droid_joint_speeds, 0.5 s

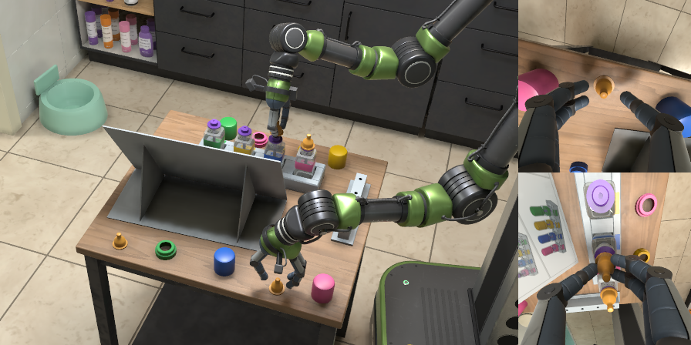R joints -16 29 83 34 -93 125, 618 -9 165, -3 -3 -100, -21 -98 4, 15, tips 0 -17 145, 12 16 146, -12 16 146. L joints 21 12 89 18 -64 152, 579 380 46, 0 0 -100, 100 -8 0, 42, tips 0 30 145, 12 -29 147, -12 -29 146. Torso joints 665. Base. Camera 578 1404 1299, 4 -74 -68, -99 -10 4

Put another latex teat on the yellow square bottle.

[0.00, -0.01, -0.04, 0.00, 0.04, -0.03, 1.00, 0.000, 0.000, 0.000, 0.000, 0.000, 0.000, 0.000, 0.000, 0.000, 0.00, 0.00, -0.07, 0.01, 0.07, -0.02, 0.67, 0.000, 0.000, 0.000, 0.000, 0.000, 0.000, 0.000, 0.000, 0.000, 0.000, 0.000, 0.000, 0.000]
